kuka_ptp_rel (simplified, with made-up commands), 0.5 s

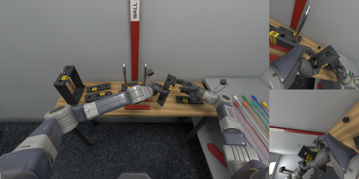R joints 50 44 -44 42 125 -83 18, 574 -262 958, -8 93 35, 91 21 -35, 70, tips 15 5 125, 24 89 126, 6 90 126, -10 40 66, -22 39 59. L joints 11 57 -80 85 25 -46 133, 545 -169 940, 11 -91 -40, -88 -27 38, 46, tips 14 -18 124, 23 -79 125, 7 -79 125, -10 -43 56, -22 -42 51. Torso joints 561. Base. Head 0 48. Camera 115 -2 1421, 67 0 -74, 0 -100 0

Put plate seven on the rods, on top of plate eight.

R: PTP_REL {A1 0.08, A2 -0.02, A3 -0.02, A4 0.26, A5 -0.04, A6 0.08, A7 0.19}
R: GRIP(69.8)
L: PTP_REL {A1 -3.15, A2 0.80, A3 0.62, A4 -4.79, A5 0.49, A6 5.58, A7 -0.51}
L: GRIP(31.3)
SET_torso({t1 -0.9})
